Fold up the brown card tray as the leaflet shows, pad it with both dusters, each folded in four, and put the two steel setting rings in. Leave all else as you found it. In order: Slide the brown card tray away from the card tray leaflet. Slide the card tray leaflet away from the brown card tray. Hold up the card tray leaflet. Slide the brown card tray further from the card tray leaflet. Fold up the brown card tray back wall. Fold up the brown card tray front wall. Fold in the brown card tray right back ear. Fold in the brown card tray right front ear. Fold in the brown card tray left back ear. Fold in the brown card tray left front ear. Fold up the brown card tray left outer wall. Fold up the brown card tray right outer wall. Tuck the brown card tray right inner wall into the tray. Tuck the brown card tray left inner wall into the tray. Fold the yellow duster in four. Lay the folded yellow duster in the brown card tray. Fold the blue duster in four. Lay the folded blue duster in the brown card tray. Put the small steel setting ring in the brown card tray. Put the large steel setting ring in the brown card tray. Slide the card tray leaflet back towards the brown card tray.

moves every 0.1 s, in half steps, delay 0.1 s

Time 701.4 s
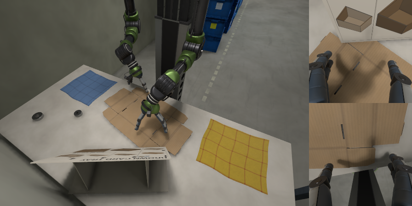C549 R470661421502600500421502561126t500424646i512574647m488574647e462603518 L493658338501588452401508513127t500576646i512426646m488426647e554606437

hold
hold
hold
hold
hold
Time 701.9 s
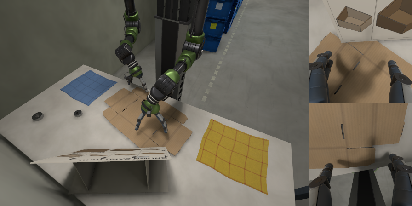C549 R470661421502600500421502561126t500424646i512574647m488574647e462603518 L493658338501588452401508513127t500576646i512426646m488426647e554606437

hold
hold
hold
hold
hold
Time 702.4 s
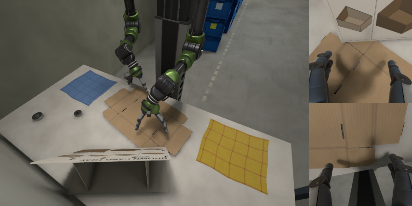C549 R470661421502600500421502561126t500424646i512574647m488574647e462603518 L493658338501588452401508513127t500576646i512426646m488426647e554606437

hold
hold
hold
hold
hold
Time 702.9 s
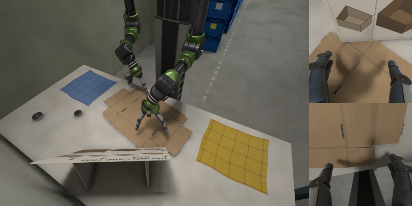C549 R470661421502600500421502561126t500424646i512574647m488574647e462603518 L493658338501588452401508513127t500576646i512426646m488426647e554606437

hold
hold
hold
hold
hold
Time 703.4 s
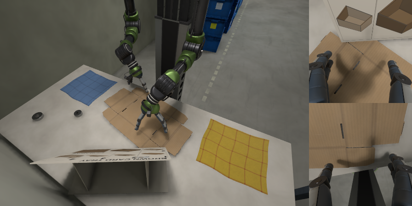C549 R470661421502600500421502561126t500424646i512574647m488574647e462603518 L493658338501588452401508513127t500576646i512426646m488426647e554606437

hold
hold
hold
hold
hold
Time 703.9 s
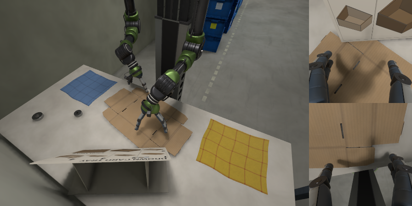C549 R470661421502600500421502561126t500424646i512574647m488574647e462603518 L493658338501588452401508513127t500576646i512426646m488426647e554606437

hold
hold
hold
hold
hold
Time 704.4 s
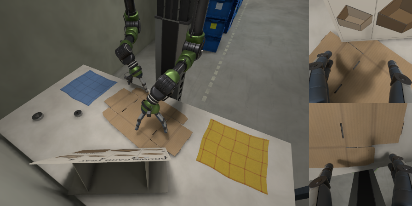C549 R470661421502600500421502561126t500424646i512574647m488574647e462603518 L493658338501588452401508513127t500576646i512426646m488426647e554606437

hold
hold
hold
hold
hold
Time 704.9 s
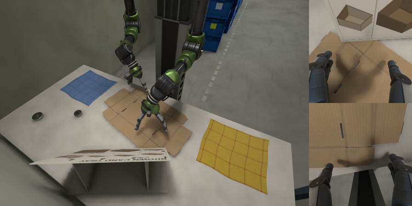C549 R470661421502600500421502561126t500424646i512574647m488574647e462603518 L493658338501588452401508513127t500576646i512426646m488426647e554606437

hold
hold
hold
hold
hold
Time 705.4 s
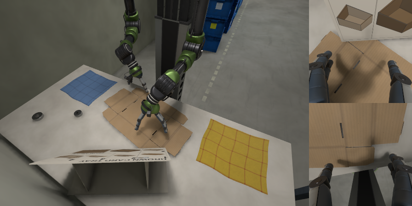C549 R470661421502600500421502561126t500424646i512574647m488574647e462603518 L493658338501588452401508513127t500576646i512426646m488426647e554606437

hold
hold
hold
hold
hold
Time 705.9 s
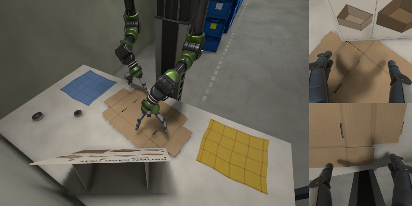C549 R470661421502600500421502561126t500424646i512574647m488574647e462603518 L493658338501588452401508513127t500576646i512426646m488426647e554606437

hold
hold
hold
hold
hold
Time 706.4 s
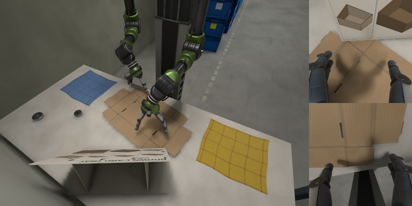C549 R470661421502600500421502561126t500424646i512574647m488574647e462603518 L493658338501588452401508513127t500576646i512426646m488426647e554606437

hold
hold
hold
hold
hold
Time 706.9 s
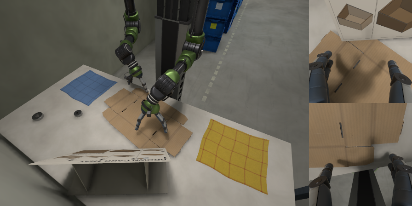C549 R470661421502600500421502561126t500424646i512574647m488574647e462603518 L493658338501588452401508513127t500576646i512426646m488426647e554606437

hold
hold
hold
hold
hold
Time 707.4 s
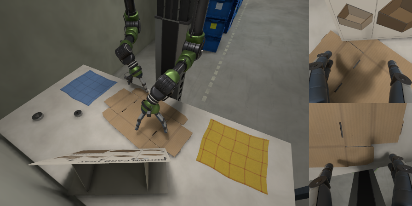C549 R470661421502600500421502561126t500424646i512574647m488574647e462603518 L493658338501588452401508513127t500576646i512426646m488426647e554606437

hold
hold
hold
hold
hold
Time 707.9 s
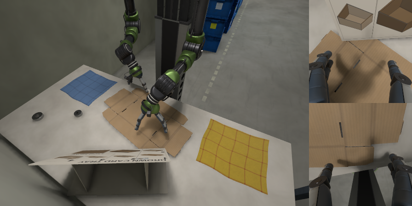C549 R470661421502600500421502561126t500424646i512574647m488574647e462603518 L493658338501588452401508513127t500576646i512426646m488426647e554606437

hold
hold
hold
hold
hold
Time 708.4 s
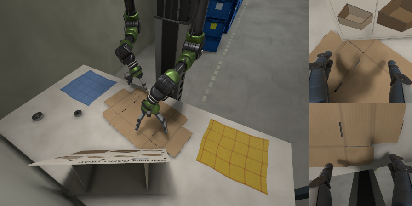C549 R470661421502600500421502561126t500424646i512574647m488574647e462603518 L493658338501588452401508513127t500576646i512426646m488426647e554606437

hold
hold
hold
hold
hold
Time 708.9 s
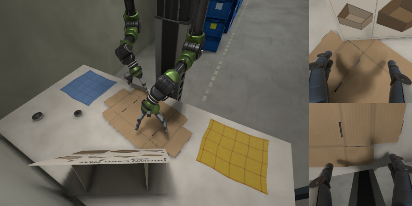C549 R470661421502600500421502561126t500424646i512574647m488574647e462603518 L493658338501588452401508513127t500576646i512426646m488426647e554606437

hold
hold
hold
hold
hold
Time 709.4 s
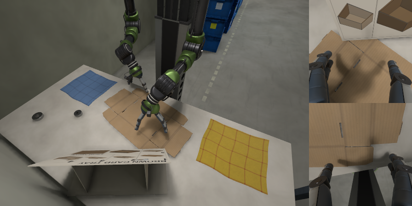C549 R470661421502600500421502561126t500424646i512574647m488574647e462603518 L493658338501588452401508513127t500576646i512426646m488426647e554606437

hold
hold
hold
hold
hold
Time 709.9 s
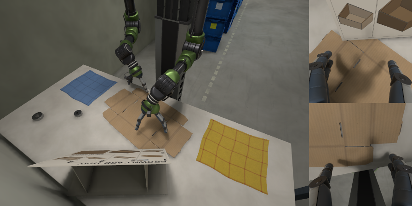C549 R470661421502600500421502561126t500424646i512574647m488574647e462603518 L493658338501588452401508513127t500576646i512426646m488426647e554606437

hold
hold
hold
hold
hold
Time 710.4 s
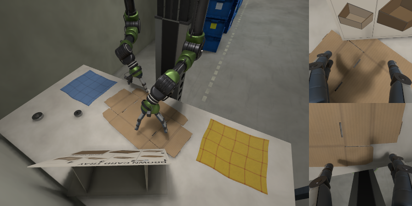C549 R470661421502600500421502561126t500424646i512574647m488574647e462603518 L493658338501588452401508513127t500576646i512426646m488426647e554606437

hold
hold
hold
hold
hold
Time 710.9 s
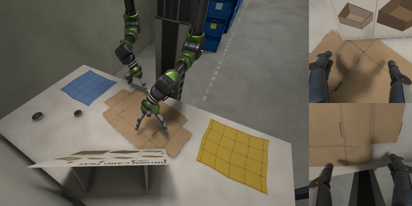C549 R470661421502600500421502561126t500424646i512574647m488574647e462603518 L493658338501588452401508513127t500576646i512426646m488426647e554606437

hold
hold
hold
hold
hold
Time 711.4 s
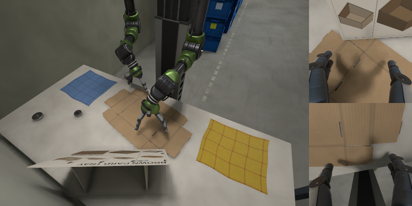C549 R470661421502600500421502561126t500424646i512574647m488574647e462603518 L493658338501588452401508513127t500576646i512426646m488426647e554606437

hold
hold
hold
hold
hold
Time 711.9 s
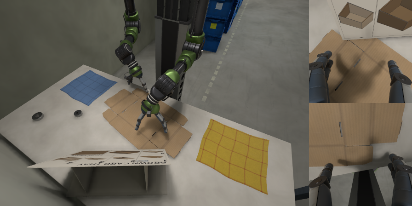C549 R470661421502600500421502561126t500424646i512574647m488574647e462603518 L493658338501588452401508513127t500576646i512426646m488426647e554606437

hold
hold
hold
hold
hold
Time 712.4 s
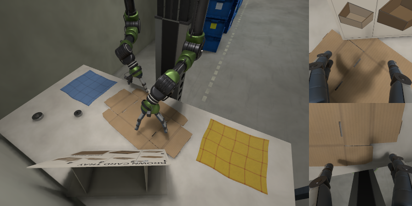C549 R470661421502600500421502561126t500424646i512574647m488574647e462603518 L493658338501588452401508513127t500576646i512426646m488426647e554606437

hold
hold
hold
hold
hold
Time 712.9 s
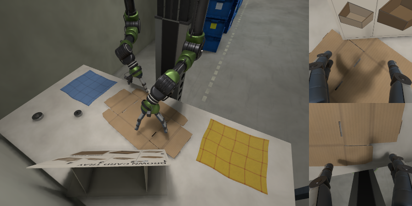C549 R470661421502600500421502561126t500424646i512574647m488574647e462603518 L493658338501588452401508513127t500576646i512426646m488426647e554606437

hold
hold
hold
hold
hold
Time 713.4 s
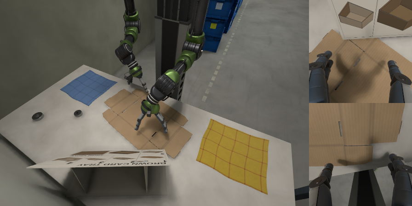C549 R470661421502600500421502561126t500424646i512574647m488574647e462603518 L493658338501588452401508513127t500576646i512426646m488426647e554606437

hold
hold
hold
hold
hold
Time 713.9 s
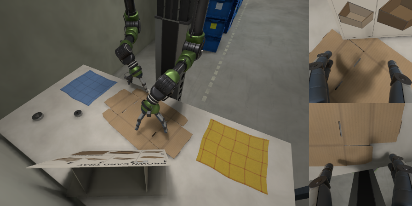C549 R470661421502600500421502561126t500424646i512574647m488574647e462603518 L493658338501588452401508513127t500576646i512426646m488426647e554606437

hold
hold
hold
hold
hold
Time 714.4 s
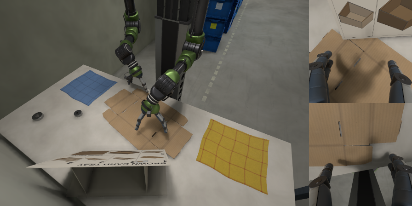C549 R470661421502600500421502561126t500424646i512574647m488574647e462603518 L493658338501588452401508513127t500576646i512426646m488426647e554606437

hold
hold
hold
hold
hold
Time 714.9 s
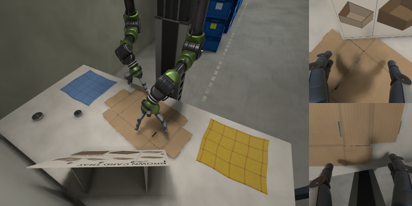C549 R470661421502600500421502561126t500424646i512574647m488574647e462603518 L493658338501588452401508513127t500576646i512426646m488426647e554606437

hold
hold
hold
hold
hold
